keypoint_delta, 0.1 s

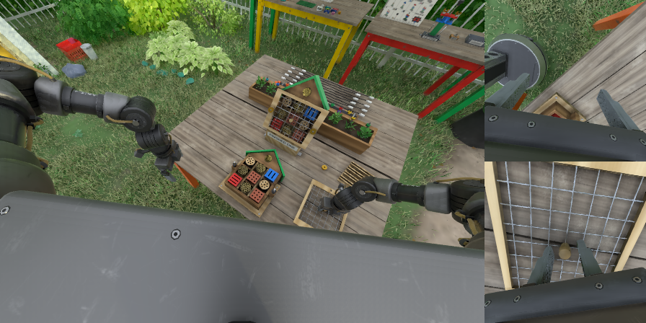R 414 826 175, 0 100 0, 98 0 -21, 38. L -281 617 312, 1 100 0, 6 0 100, 110. Base. Camera 848, 0 88 48, 100 0 0

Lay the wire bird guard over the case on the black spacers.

R499500500531500494473499507 L500500500 B500500500
